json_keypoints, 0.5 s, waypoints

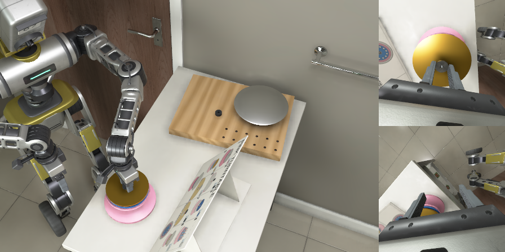R 441 -141 172, 1 1 -100, -100 0 -1, 82. L 559 32 108, 0 -1 -100, -100 3 0, 30. Base. Camera 1268 -266 1307, -50 40 -77, 63 78 -1
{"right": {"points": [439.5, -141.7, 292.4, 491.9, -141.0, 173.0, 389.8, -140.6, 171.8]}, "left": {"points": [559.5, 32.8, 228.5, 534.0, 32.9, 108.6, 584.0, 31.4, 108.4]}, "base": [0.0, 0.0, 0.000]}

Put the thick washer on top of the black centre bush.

{"left": {"points": [559.5, 32.7, 225.9, 527.0, 33.1, 106.0, 591.0, 31.2, 105.8]}}
